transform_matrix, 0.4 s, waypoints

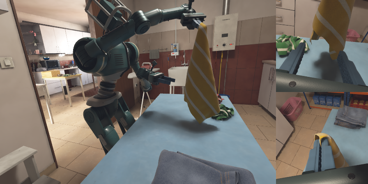R 573 -23 1278, 42 -71 -56, -86 -51 1, 2. L 422 14 1013, 96 -19 -21, -20 -98 -1, 60. Base. Camera 579 -784 1172, -41 88 -25, 91 41 -8
right matrix: 0.293 -0.857 0.423 0.573 -0.480 -0.515 -0.710 -0.023 0.827 0.005 -0.562 1.278; gripper: 0.002
left matrix: 0.205 -0.196 0.959 0.422 -0.046 -0.981 -0.191 0.014 0.978 -0.006 -0.210 1.013; gripper: 0.060
base: 0.000 0.000 0.000

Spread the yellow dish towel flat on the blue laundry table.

right matrix: 0.269 -0.875 0.403 0.572 -0.490 -0.484 -0.725 -0.025 0.829 -0.002 -0.559 1.278; gripper: 0.000
left matrix: 0.204 -0.192 0.960 0.420 -0.044 -0.981 -0.187 0.008 0.978 -0.004 -0.209 1.016
